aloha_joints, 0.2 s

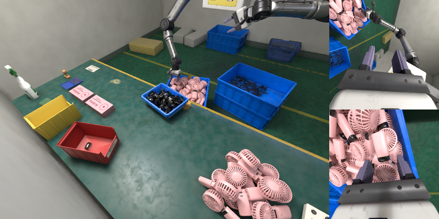R joints 25 36 -89 75 15 -38 70, 348 -245 539, 29 4 -96, 13 -99 0, 60. L joints 61 69 -63 127 122 -55 38, 383 186 1101, -7 -82 -57, -5 -57 82, 46. Torso joints 382. Base. Camera 1329 505 1437, -50 -47 -73, -62 78 -8
[1.059, 1.210, -1.106, 2.218, 2.124, -0.961, 0.670, 0.48, 0.443, 0.631, -1.559, 1.306, 0.264, -0.658, 1.225, 0.64, 0.382, 0.000, 0.000, 0.000]

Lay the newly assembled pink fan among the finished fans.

[1.061, 1.211, -1.106, 2.218, 2.124, -0.962, 0.671, 0.48, 0.476, 0.721, -1.556, 1.500, 0.287, -0.766, 1.227, 0.64, 0.382, 0.000, 0.000, 0.000]
